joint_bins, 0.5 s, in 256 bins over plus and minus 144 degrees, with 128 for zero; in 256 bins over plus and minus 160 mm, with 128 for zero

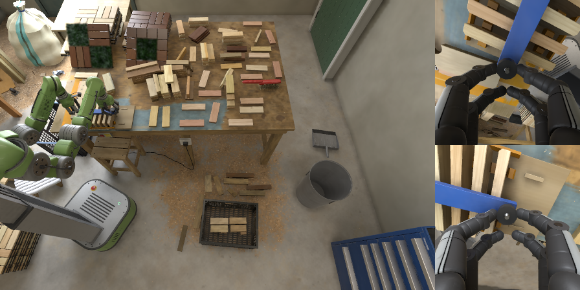R joints -22 20 54 25 137 123 -156, 579 4 853, 0 0 -100, 72 -70 0, 24, tips 18 -20 146, 18 20 146, -18 14 144, -18 -14 144. L joints 1 -10 50 78 105 164 155, 474 206 852, 0 0 -100, -63 -78 0, 23, tips 18 18 146, 18 -20 147, -18 -8 143, -18 6 142. Torso joints 678. Base. Camera 127 -971 2091, 40 20 -89, 47 -88 2

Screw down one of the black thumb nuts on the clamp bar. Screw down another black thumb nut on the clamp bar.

126 130 121 136 125 132 178 16 128 133 126 128 121 126 128 121 126 128 135 126 129 128 134 119 137 118 85 17 128 132 130 128 122 130 128 123 130 128 134 130 128 128 128 128
